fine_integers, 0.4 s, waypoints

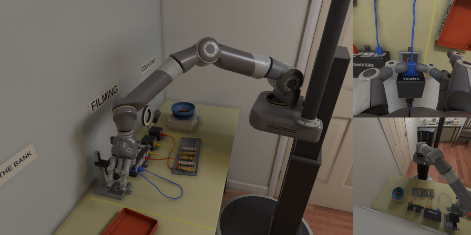R 561 527 132, 5 5 -100, -17 99 4, 15, tips 0 -22 157, 30 95 176, 0 17 159, -30 95 177. Base. Camera 6 1149 834, 40 -78 -49, -89 -45 -1
56055,52723,13240,-2555,30805,658,1528,0,-2188,15677,3034,9524,17598,0,1670,15934,-3034,9502,17663,0,0,0

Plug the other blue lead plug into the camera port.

56182,52778,13187,-2563,30814,651,3018,0,-3070,15699,3034,10324,17198,0,2631,15968,-3034,10302,17263,-7,0,3
